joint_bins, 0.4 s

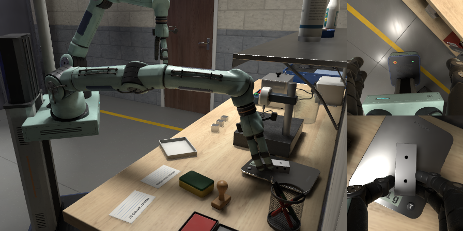R joints 43 64 41 26 -80 75 72, 742 -750 44, 31 -24 -92, -49 -87 7, 34, tips 0 -29 176, 15 28 178, -15 28 178. L joints -42 33 -7 80 -41 95 100, 531 -38 288, 0 0 -100, 0 -100 0, 152, tips 0 92 177, 15 -91 178, -15 -91 178. Torso joints 533. Camera 252 -1510 524, 21 91 -35, 97 -23 -1

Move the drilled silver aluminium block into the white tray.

145 100 132 188 125 113 168 32 128 127 128 128 129 128 128 128 128 128 128 128 128 128 128 128 255 128 128 128 128 128 128 128 128 128 128
